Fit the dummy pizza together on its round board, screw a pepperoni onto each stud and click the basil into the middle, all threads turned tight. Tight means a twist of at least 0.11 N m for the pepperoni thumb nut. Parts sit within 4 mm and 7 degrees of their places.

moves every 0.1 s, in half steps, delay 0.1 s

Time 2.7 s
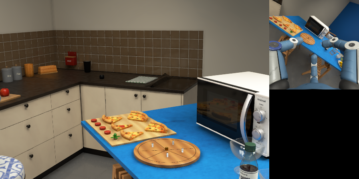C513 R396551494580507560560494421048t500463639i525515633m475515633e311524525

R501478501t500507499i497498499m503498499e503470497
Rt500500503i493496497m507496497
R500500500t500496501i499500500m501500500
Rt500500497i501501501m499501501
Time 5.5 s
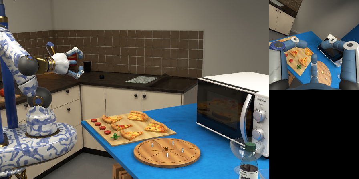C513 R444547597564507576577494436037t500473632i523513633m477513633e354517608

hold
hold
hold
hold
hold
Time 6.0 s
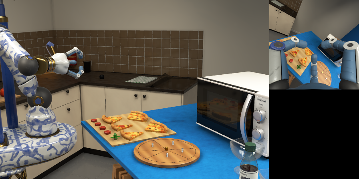C513 R443547597564507577577494436037t500473632i523513633m477513633e354517608

R504502501497498503500
R514504505490496507500
R530510509483492515500
R543516516474486522500
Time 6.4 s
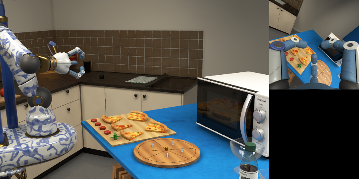C513 R445548598562513577578494438037t500473632i523513633m477513633e355517608

R557522521465482528500e575472511
R571528526457478534500e594470517
R584536536451474537500e608474520
R596542544446470537500e618482527
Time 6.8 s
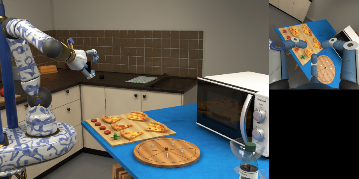C513 R460556604540551576589498455038t500473632i523513633m477513633e377510611

R605548555441466535500e628490536
R612554571439464533500e634500545
R618564588437460528500e636514555
R619574602440458523500e636530560
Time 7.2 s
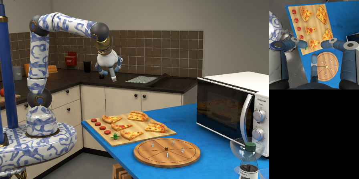C513 R479567615509583556597506476038t500473632i523513633m477513633e398509617

R615582620445456517500e630544566
R607592634451456511500e622556572
R593600643458458507500e609566574
R576604649468460502500e595574574
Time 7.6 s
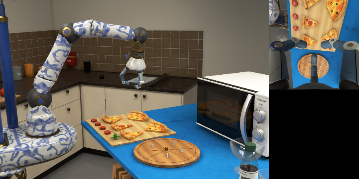C513 R502586640484597518599515505038t500473632i523513633m477513633e427518631

R559604650476462499500e578580572
R543600643483466498500e564580566
R529594629490472496500e550576558
R517584613494478494500e537566549
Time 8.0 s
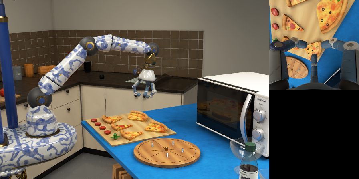C513 R514610673481598496593519530038t500473632i523513633m477513633e449540649

R508570596497482494500e528558540
R503554575500486497500e519546532
R500540552501492499500e512532522
R498522528501496499500e506516511
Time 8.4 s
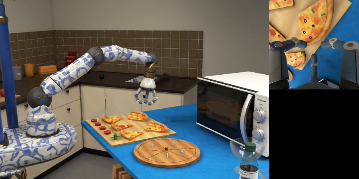C513 R515622689483598493590518539038t500473632i523513633m477513633e453549656

R499508510
hold
hold
hold
hold
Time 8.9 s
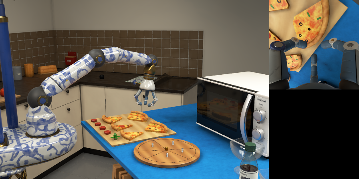C513 R514624691484598493590517540038t500473632i523513633m477513633e454552657

hold
R501498499
hold
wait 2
R498528514
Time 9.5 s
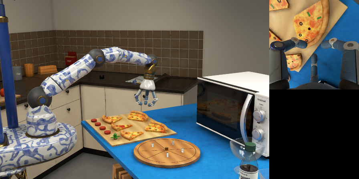C513 R515624691484598493590517540038t500473632i523513633m477513633e454552657

R499554527501498501500
R499558524
R500548511
R499536501
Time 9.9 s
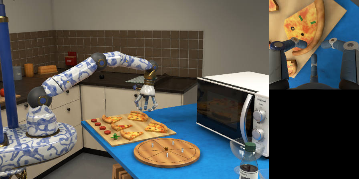C513 R514635695483598493589518541038t500473632i523513633m477513633e456558660

R500530500
R500522500
R500516500
R500510500
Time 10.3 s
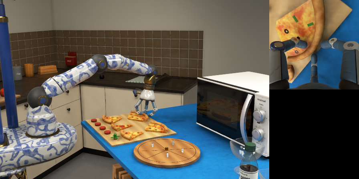C513 R514640696483598493590518541038t500473632i523513633m477513633e456559660

R500508500
hold
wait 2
Rt500504501i496497500m504497500
hold
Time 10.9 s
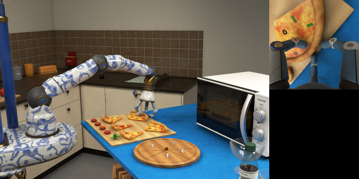C513 R514641696483598494590518541037t500473632i523513633m477513633e456559660

Ri495497500m505497500
Rt500503501i495497500m505497500
Ri495497500m505497500
Rt500503501i495497500m505497500
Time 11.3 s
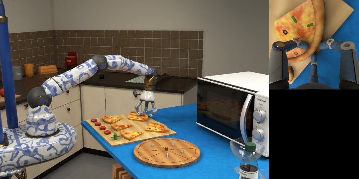C513 R514641696483598494590518541025t500477632i517510633m483510633e456559660

Rt500504500i500500499m500500499
hold
Rt500499500i498498499m502498499
Rt500501499i493496497m507495497
Rt500504498i490494494m511493494
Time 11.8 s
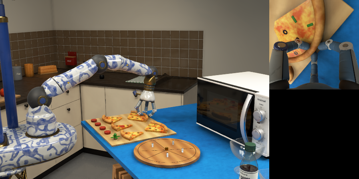C513 R514641696483598494590518541021t500479632i515509633m485509633e456559660

Rt500507497i490493493m511493493
R500498500t500507497m508493494
R500492500i494493495m506493494
R500482500
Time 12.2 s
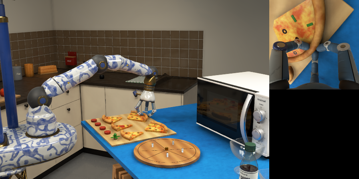C513 R514641696483598493590518541015t500480631i510509631m490509632e456560660

R500472500m505492494
R500464500
R500458500t500508496i497492495
R499462499
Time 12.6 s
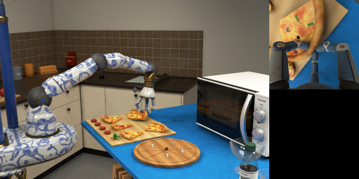C513 R514633696484598494590518541014t500479632i508508631m491508631e455557660

Ri498492496m503492496
hold
Ri499492497m502492497
R500498500
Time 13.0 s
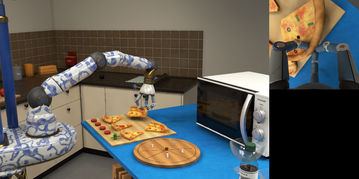C513 R514631696484598494590518541014t500479632i508508631m491508631e455556659

R500492500
R500484500
R500474494t500509494i500491497m501492496
R498466484
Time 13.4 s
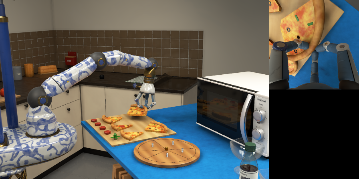C513 R514629696484598494590518541014t500478632i508508631m491508631e455556659

R498468484
Ri501492498m500492498
hold
R500500500
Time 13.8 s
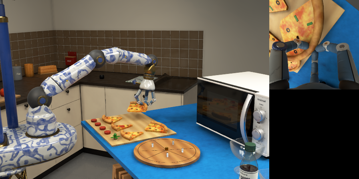C513 R514624693484598494590518541014t500478632i509507631m491507631e454553658

hold
B500498500
B500492500
B500483500
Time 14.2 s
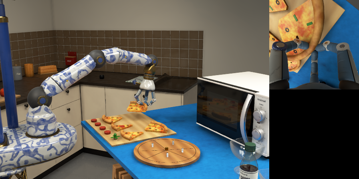C513 R514624693484598493590518541014t500478632i510507631m491507632e454553658

B499473500
R501498496501500501500 B499464500
R500498497 B499457500
Rt500510493m500492496 B499451500
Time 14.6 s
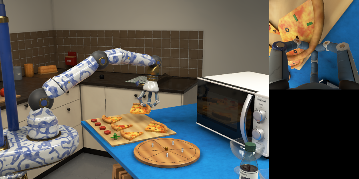C513 R520624679483598494589518541014t500478632i510507631m491507632e460553644

B499446500
B499443500
B499440500
B498439501
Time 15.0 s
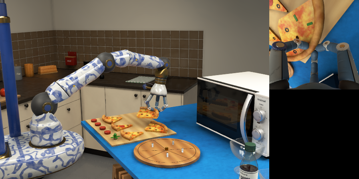C513 R529624660483598494589518541015t500478632i510507631m490507631e467553627

B498440501
B499443500
B499446500
B499451500
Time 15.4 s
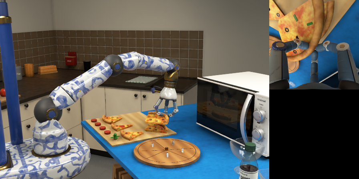C513 R539624637483598494589518541015t500478632i510507631m490507631e477553604

B499457500
B499464500
B499473500
B500482500
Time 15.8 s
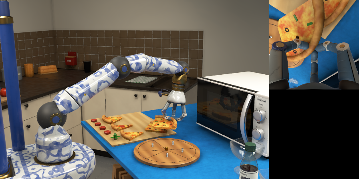C513 R546624621483598494589518541015t500478632i510507631m490507631e485553587

B500491500
hold
hold
hold
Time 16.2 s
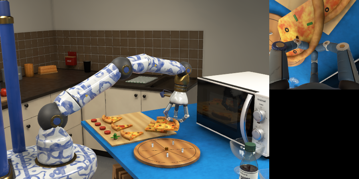C513 R547624618483598494589518541015t500478632i510507631m490507631e487553582

hold
R498496473493480504500
R494494448489456509500
R492502421482438516500
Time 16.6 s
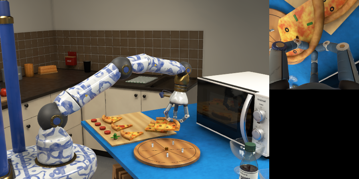C513 R546624613482598488582522554015t500478632i510507631m490507631e487552582

R491512411481430520500
R494524436488438519500
R496528472498456514500
R498520493500476508500
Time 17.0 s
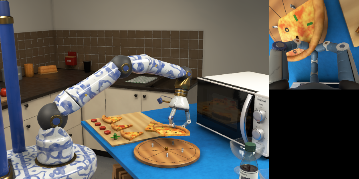C513 R545628599481594472552534579015t500478632i510507631m490507631e487551580

hold
hold
hold
R504506496503502497500
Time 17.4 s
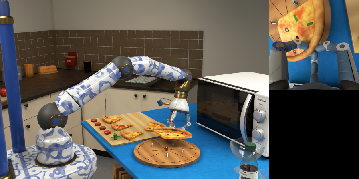C513 R545629599480594471545535582015t500478632i510507631m490507631e488552579

R507514493507502496500
R507518490508500494500
R508516491507500496500
R506512494
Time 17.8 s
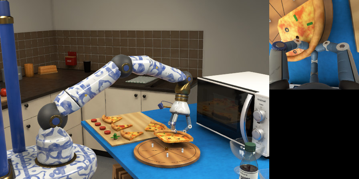C513 R546633598483596476547529583015t500478632i510507631m490507631e487550578

R501510499503500500500
R499508501
R500508500
R500512500
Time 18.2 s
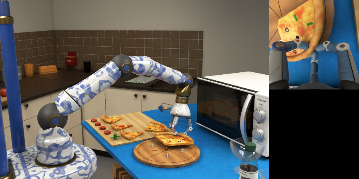C513 R547635598484596478547527584015t500478632i510507631m490507631e488550577

R500516500
R500514500
R500512500497500500500
R500510500496500502500
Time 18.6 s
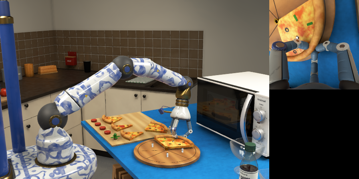C513 R547638598484596477547528584015t500478632i510507631m490507631e489551577

R499510501
R500506500499500501500
hold
hold
